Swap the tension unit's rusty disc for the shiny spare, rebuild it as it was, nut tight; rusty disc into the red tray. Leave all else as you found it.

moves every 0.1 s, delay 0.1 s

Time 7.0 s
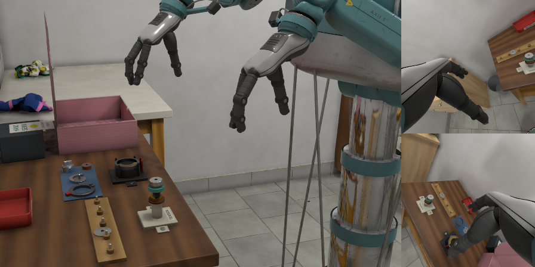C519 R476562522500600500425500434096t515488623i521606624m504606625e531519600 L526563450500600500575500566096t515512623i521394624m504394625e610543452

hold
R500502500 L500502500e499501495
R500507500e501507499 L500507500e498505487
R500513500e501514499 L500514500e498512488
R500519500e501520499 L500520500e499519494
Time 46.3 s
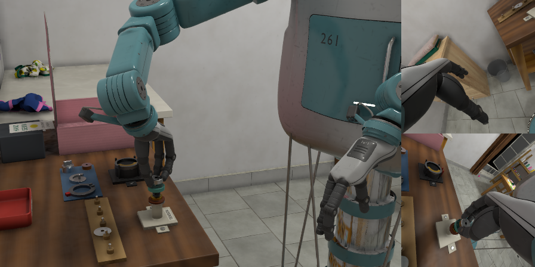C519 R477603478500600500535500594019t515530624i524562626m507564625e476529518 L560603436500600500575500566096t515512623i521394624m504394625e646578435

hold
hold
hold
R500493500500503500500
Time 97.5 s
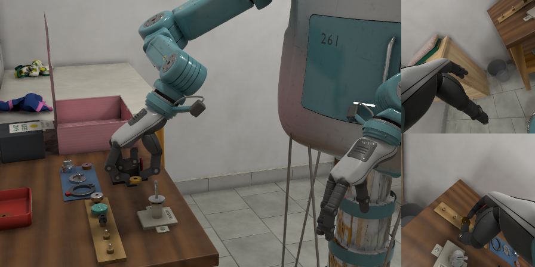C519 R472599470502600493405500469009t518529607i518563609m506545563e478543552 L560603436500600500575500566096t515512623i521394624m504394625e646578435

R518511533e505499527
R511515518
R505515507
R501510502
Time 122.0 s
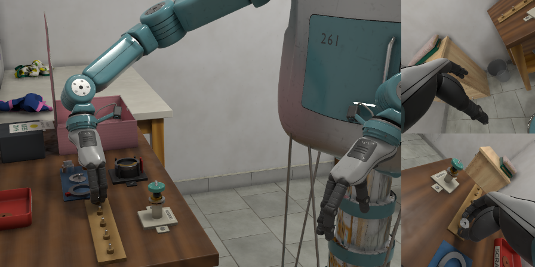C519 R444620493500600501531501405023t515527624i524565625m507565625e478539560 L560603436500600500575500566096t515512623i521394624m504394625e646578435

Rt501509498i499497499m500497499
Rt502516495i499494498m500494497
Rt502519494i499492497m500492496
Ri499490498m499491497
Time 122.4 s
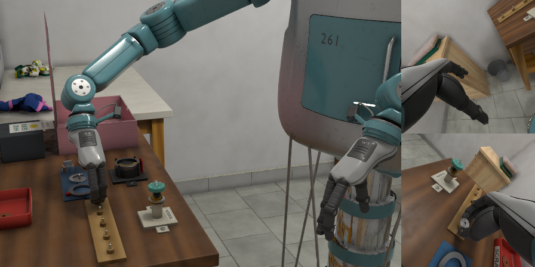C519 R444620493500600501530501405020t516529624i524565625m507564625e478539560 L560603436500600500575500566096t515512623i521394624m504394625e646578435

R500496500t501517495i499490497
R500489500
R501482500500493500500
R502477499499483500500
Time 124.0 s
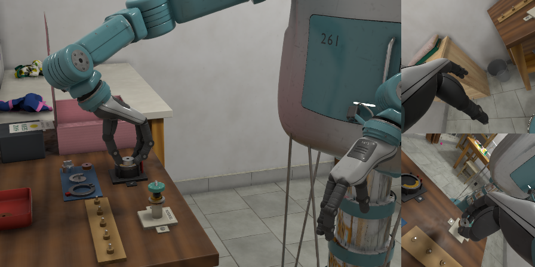C519 R466595484500600499583500555019t516530624i524564625m506563625e473529528 L560603436500600500575500566096t515512623i521394624m504394625e646578435

R526504488500459500500e502487477
R525508489500463500500e503490479
R518511493500472500500e504497484
R509513497500482500500
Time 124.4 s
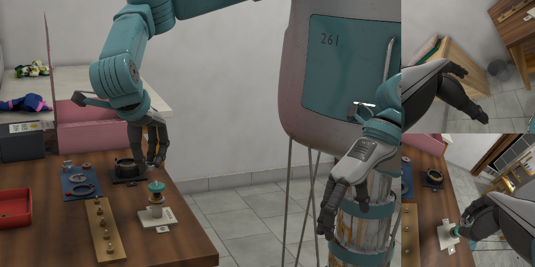C519 R477598479500600500539500592019t515530624i524564625m506563625e475526519 L560603436500600500575500566096t515512623i521394624m504394625e646578435

R503510499500491500500
hold
hold
R500500500
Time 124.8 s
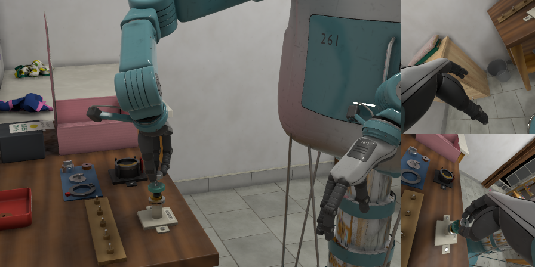C519 R478601478500600500528500596019t515530624i524564625m506563625e475527518 L560603436500600500575500566096t515512623i521394624m504394625e646578435

hold
R499501500
R499502500
R499503500
R500505500
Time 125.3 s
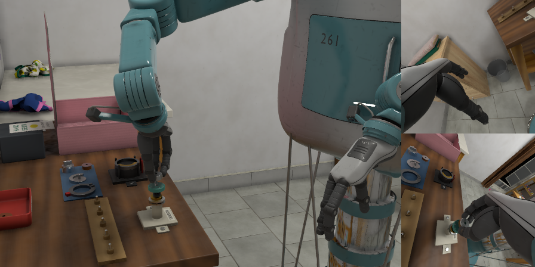C519 R478602478500600500528500596019t515530624i524564625m506563625e476527518 L560603436500600500575500566096t515512623i521394624m504394625e646578435

R500504500
hold
hold
R500501500
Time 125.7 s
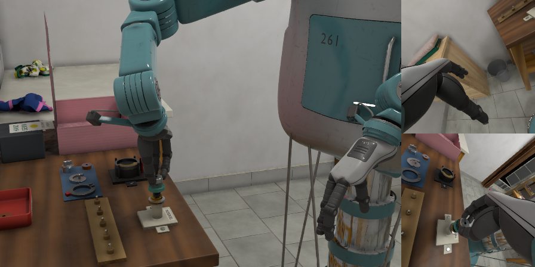C519 R478603478500600500528500596019t515530624i524564625m505563625e476528517 L560603436500600500575500566096t515512623i521394624m504394625e646578435

R500502500500504499500t500514496i498493498m501493497
R500502500500525499500t500513496
R500501500500547500500t500512497i499494499m501494498
R500501500500558500500t500511497
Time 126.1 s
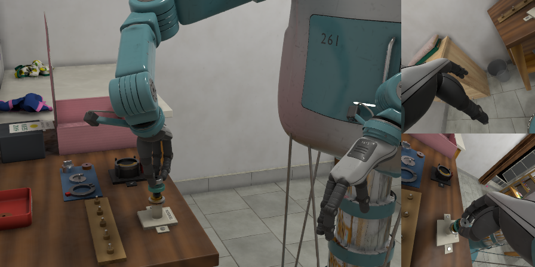C519 R478603478500600500550500586019t514529624i524564625m507564625e476530520 L560603436500600500575500566096t515512623i521394624m504394625e646578435

R499501500500561500500t500510498m500495498e493504530
R499501500500561500500
R500501500500561500500i499495499
R500501501500561500500i499495498
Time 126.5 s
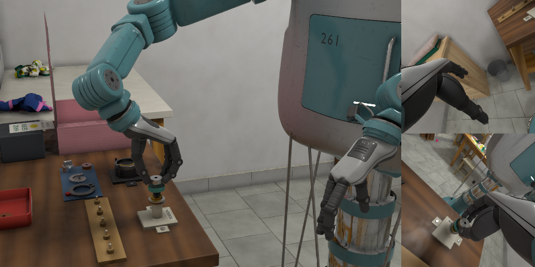C519 R478603479500600500599500516020t514529624i524564625m507564625e473532536 L560603436500600500575500566096t515512623i521394624m504394625e647578435

R500501501500561500500t501510497e500497557
R500501501500561500500
R500501500499560500500t502510498
R500501500499550500500e505488538
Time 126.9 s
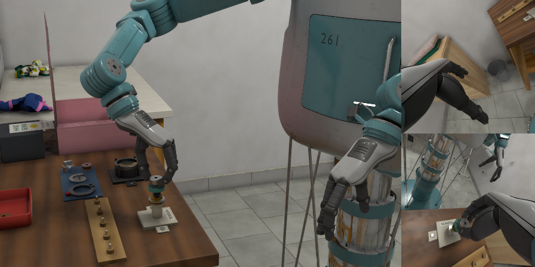C519 R478604479500600501575501434020t514529624i524564625m507564625e474530558 L560603436500600500575500566096t515512623i521394624m504394625e647578435

R500501501499540500500
R500501501500535500500
R501501501500534500500
R501501500500533500500
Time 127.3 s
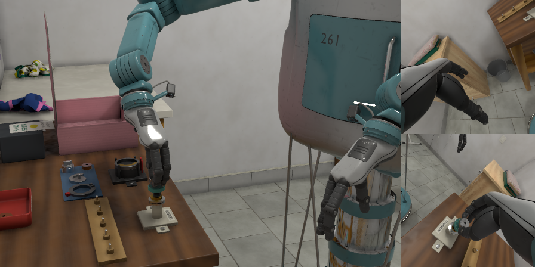C519 R478603479500600501525501403020t515529624i524564625m507564625e475526567 L561603436500600500575500566096t515512623i521394624m504394625e647578435

R502501500500532500500
R501501500500533500500
R501501500500538500500
R501501500500544500500
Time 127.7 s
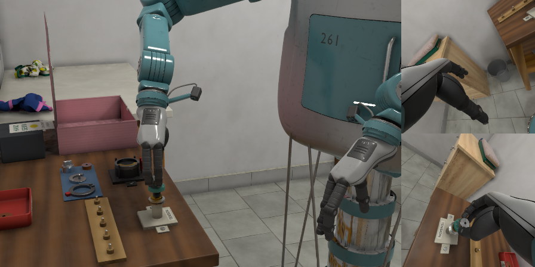C519 R478604479500600501477501403020t514529624i524564625m507564625e478531570 L560603436500600500575500566096t515512623i521394624m504394625e646578435

R501501499500550500500t503509497
R501501499500556500500
R500501499500560501500
R500501499500561501500
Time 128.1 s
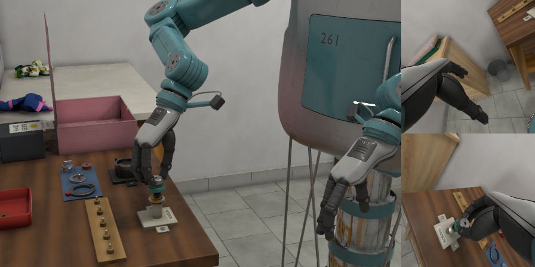C519 R478604479501600500417501445020t515529624i524564625m507564625e481545561 L560603436500600500575500566096t515512623i521394624m504394625e646578435

R501500499501554500500t501507499i499497500m500497499
R501500499501533500500t500502500i499500500m499500500
Rt500500499i500501500m500501500e502505486
R501501500501502500500t501499500i500502500m500502500
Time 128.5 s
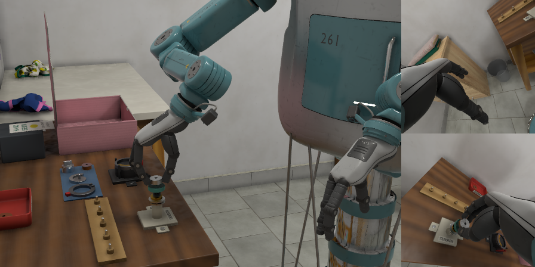C519 R478604478500600499400500503022t514527624i524564625m507564625e485554549 L560603436500600500575500566096t515512623i521394624m504394625e646578435

Rt501498500i501503500m501502500
Rt501498500i500503500m500503500
Rt500498500i500503500m500503500
R500500500500497500500i500502500m500503500
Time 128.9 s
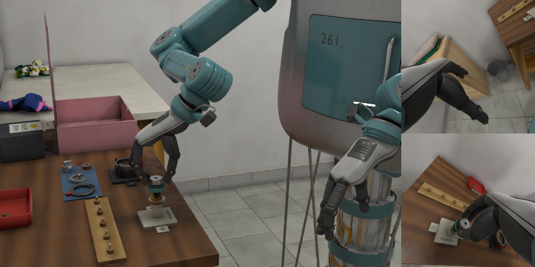C519 R478604478500600500400500504027t515525624i524567625m507567625e484553548 L560603436500600500575500566096t515512623i521394624m504394625e646578435

R500500500500478500500t500499500i500502500
R500500500500455500500t500499500
R501499501500442500500m499501500e488463547
R501499502500439500500i500501500
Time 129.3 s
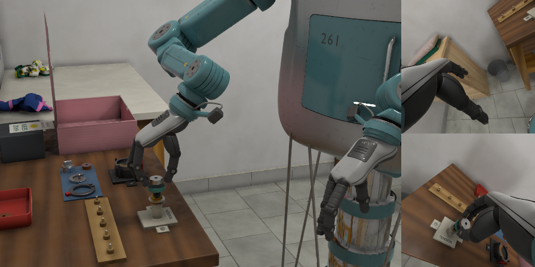C519 R478604478500600501407500462030t515524624i524569625m507570625e481545561 L560603436500600500575500566096t515512623i521394624m504394625e647578435

R501499501499442500500
R500500501499447499500
R500500500499453499500e491471508
R499499500499460499500
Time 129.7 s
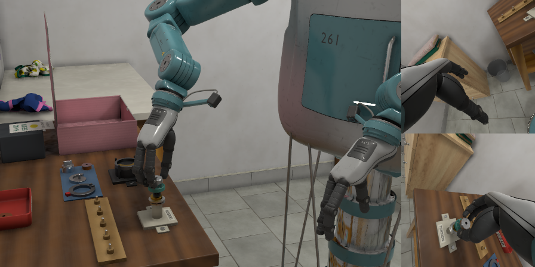C519 R478604479500600501464501407031t515524624i524570625m506570625e478531570 L560603436500600500575500566096t515512623i521394624m504394625e647578435

R498499500500466499500
R499499500500468500500
R499499500499468500500
R499500500500467500500
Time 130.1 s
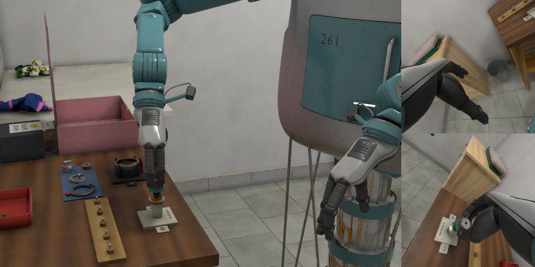C519 R478604479500600501513501401031t515524624i524570625m506570625e475525567 L560603436500600500575500566096t515512623i521394624m504394625e646578435

R500500500500467500500e495500483
R501499499500465499500
R500500499500456499500
R500500499500446500500
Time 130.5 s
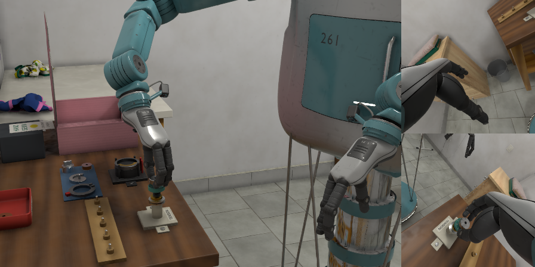C519 R478604479500600501560501420031t515524624i524570625m506570625e473527558 L560603436500600500575500566096t515512623i521394624m504394625e647578435

R500500499499440500500e495507449
R500499499500438500500
R500499500500438500500
R500500500501439501500e505499447
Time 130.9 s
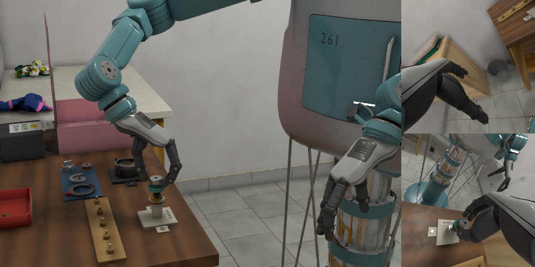C519 R478603478500600499600500493031t515524624i524570625m506570625e472530536 L560603436500600500575500566096t515512623i521394624m504394625e646578435

R500501500501439501500
R500500499501438501500t500501500i500499500m500498500
R500500500500438501500t500504500i500496500m500495500e506492468
R499500500500441501500
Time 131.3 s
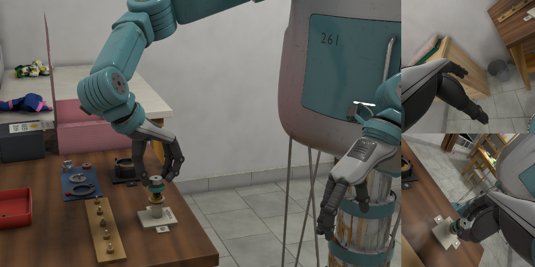C519 R478604478501600500568500573030t515524624i524570625m506569625e475528519 L560603436500600500575500566096t515512623i521394624m504394625e646578435

R499500500500461501500i500496500m500495500
R500500500501484501500t500503500i500496500m500495500
Rt500503500i500496500m500495500
R500501500500503500500t500498500i500496500m500501500
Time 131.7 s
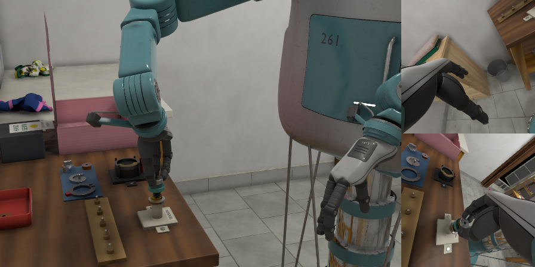C519 R478603478500600500528500596022t515528624i524565625m506564626e476527516 L560603436500600500575500566096t515512623i521394624m504394625e646578435

R499501500499523500500t500501500i499500500m500499499
R499501500500546500500t501506498i499498499m500497498
R500501500500558500500t501508499i499497499m500495499e495506522
R500500500500561500500m500495499
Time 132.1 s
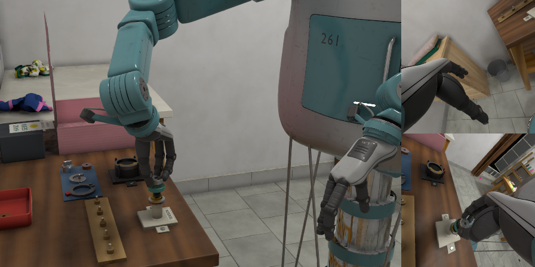C519 R478604479500600500566500575021t515528624i524564625m506564625e475529522 L560603436500600500575500566096t515512623i521394624m504394625e646578435

R500500500500561500500t501508498i499496499m500495498
R500501501500561500500t500509498i499495499m500494498e493501548
R500500501500560500500
R500500501500560500500
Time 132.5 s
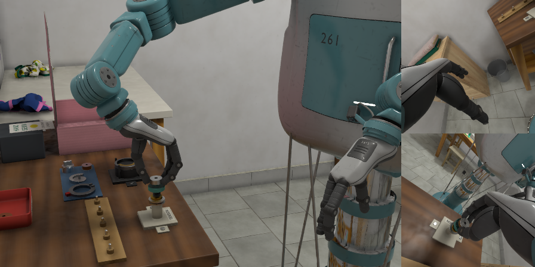C519 R478604479500600500600500496020t515529624i524564625m506563625e472530541 L560603436500600500575500566096t515512623i521394624m504394625e647578435

R500501501500561500500e502493555
R500501501499560500500
R500500501499551500500
R500501501500540500500
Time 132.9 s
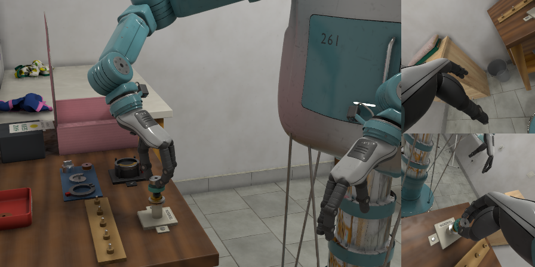C519 R478604479500600500561500421020t515529624i524564625m506563626e473526561 L561603436500600500575500566096t515512623i521394624m504394625e646578435

R501501501500534500500
R501501501500532500500
R501501501500531500500
R501501500500531500500
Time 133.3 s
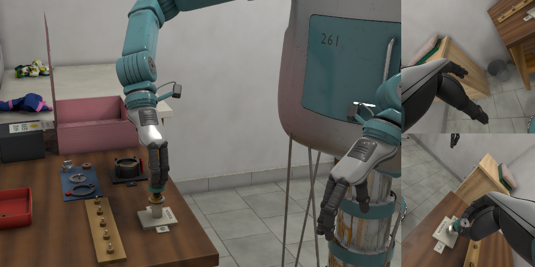C519 R478604479500600500515500401020t515529624i524564625m506564626e475524567 L560603436500600500575500566096t515512623i521394624m504394625e646578435

R501501500500531500500
R502501500501534500500
R501501500501540501500
R501501500500547501500
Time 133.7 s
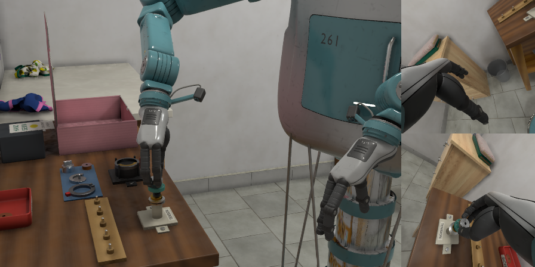C519 R478604479501600501468501405020t514529624i524564625m506564626e477531569 L560603436500600500575500566096t515512623i521394624m504394625e646578435

R501501500500553501500
R501501499500558501500
R500501499500561501500e507536455
R500501499501560500500t502508498i500497499m500495498
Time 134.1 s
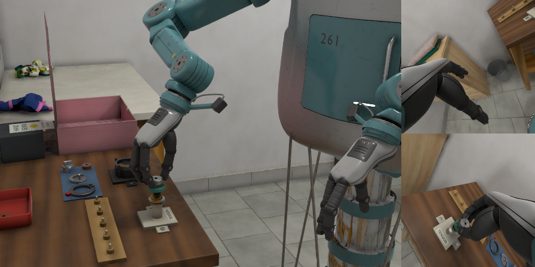C519 R478604478500600499410500456020t514529624i524563625m506564626e480545557 L560603436500600500575500566096t515512623i521394624m504394625e646578435

R501500500501542500500t501503499i500499499m500498499
R502500500501519501500t500501500i500501500m500501500
R501500500501505501500t500499500i500502500m500501500
R501500500501501500500t500498500i500502500m500502500
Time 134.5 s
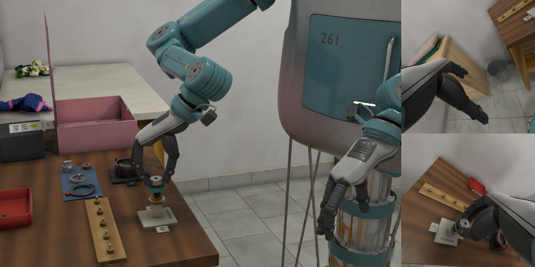C519 R478604478500600499400500504022t514528624i524564625m506565626e483551548 L560603436500600500575500566096t515512623i521394624m504394625e647578435

Rt500497500i500502500m500502500
Rt500496500i500505500m500505500
Rt501497500m500505499
hold
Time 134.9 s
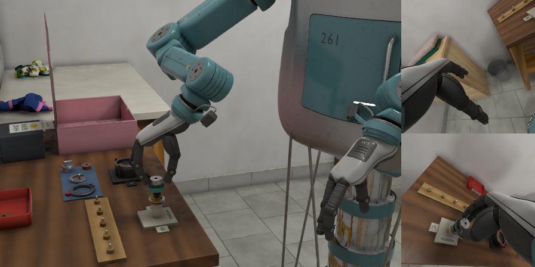C519 R478604478500600500400500504029t514525624i524568625m506569626e483551548 L560603436500600500575500566096t515512623i521394624m504394625e647578435

R500501500500488500500m500501500
R499501500501466500500
R499500501501450500500e488469540
R500500502500445499500
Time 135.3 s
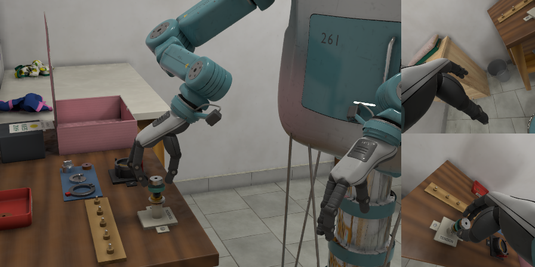C519 R478604478500600501404500473032t515524624i524570625m506571626e480544557 L560603436500600500575500566096t515512623i521394624m504394625e647578435

R501500501500444499500
R501500501499444499500
R500500501499449499500
R499499500499457499500e492472505
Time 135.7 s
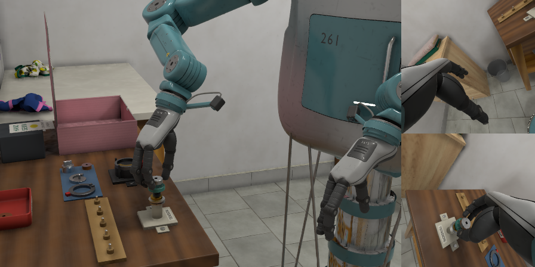C519 R479604479500600502453501412032t515524624i524570625m506571626e478532569 L560603436500600500575500566096t515512623i521394624m504394625e647578435

R499499499499463499500
R498499500499466499500
R499499500500468500500
R499499500500469500500
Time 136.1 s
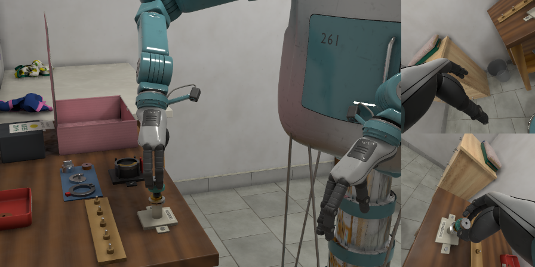C519 R478604479500600501505501400032t515524624i524570625m506571626e474523566 L560603436500600500575500566096t515512623i521394624m504394625e647578435

R500500500500470500500
R500500500500465500500e499513487
R500500500500457500500
R501500500500451499500
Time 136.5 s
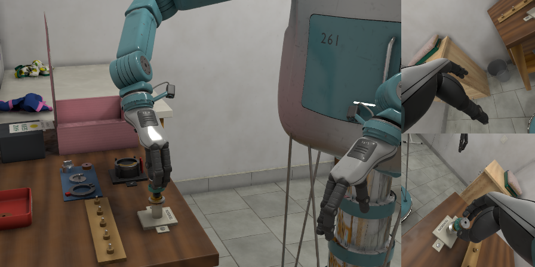C519 R478604479499600501551501414032t515524624i524570625m506571626e473527560 L560603436500600500575500566096t515512623i521394624m504394625e646578435

R501499498500448499500
R501500499500445499500
R500500499500444500500e499503448
R500500500500444500500
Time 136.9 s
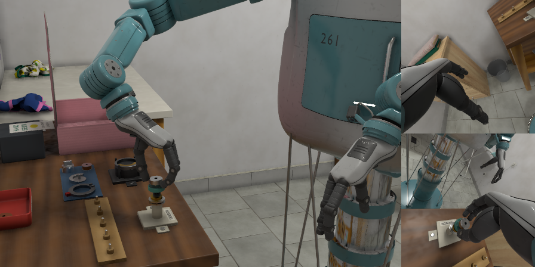C519 R478604479501600500596499474032t515524624i524570625m506571626e472530541 L560603436500600500575500566096t515512623i521394624m504394625e646578435

R499500500500444501500
R499501500501444501500e505494454
R499500499501444501500
R499500500500444501500t501504500i500496500m500495500
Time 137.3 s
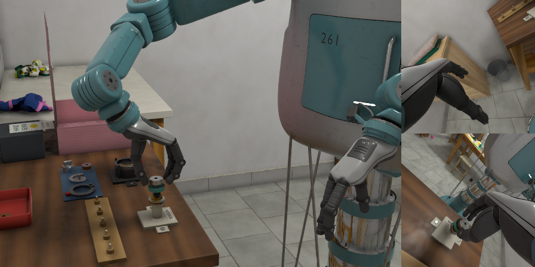C519 R478604479501600500586499552032t515524624i524570625m506571626e474529523 L560603436500600500575500566096t515512623i521394624m504394625e646578435

R500500500500444501500t501505500i500495500m500494500e506491476
R500500500500453501500m500494500
R499500499500474501500t500504500i500495500m500494500
R499501500500492500500t500501500i500495500m500494500
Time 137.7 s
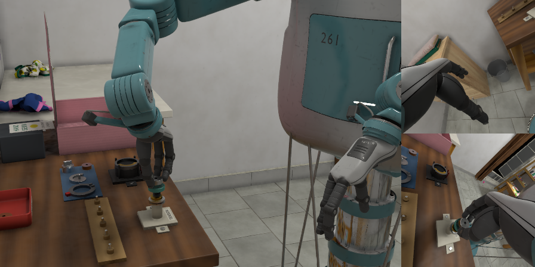C519 R478604478500600500530500595023t515527624i524566625m506565626e476526516 L560603436500600500575500566096t515512623i521394624m504394625e647578435

R499500500500499500500t500499500i500495500m500499499
R500500500500509500500t500503499i499499499m500498498
R499501500500532501500t500509498i499498499m500496498
R499501500500552501500t501511497m500495498
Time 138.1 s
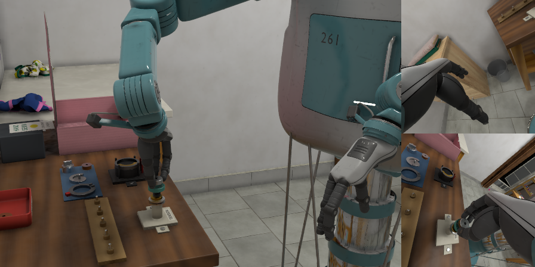C519 R478604479500600500537500593021t515527624i524564625m506564625e476527517 L560603436500600500575500566096t515512623i521394624m504394625e647578435

R500500501500561500500t501508498i499497499e493505526
R500500501500561500500t502508498i499496499m500494498
R500500501500561500500t502509498
R500500501499561500500t502510498i499496499e493501551
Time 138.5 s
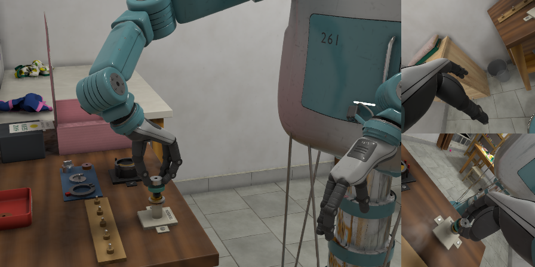C519 R478604479499600501595500532020t515529624i524564625m506564625e473530531 L560603436500600500575500566096t515512623i521394624m504394625e647578435

R500500501499562500500
R500501501500562500500
R500501501500561500500e503491554
R501500501499557500500
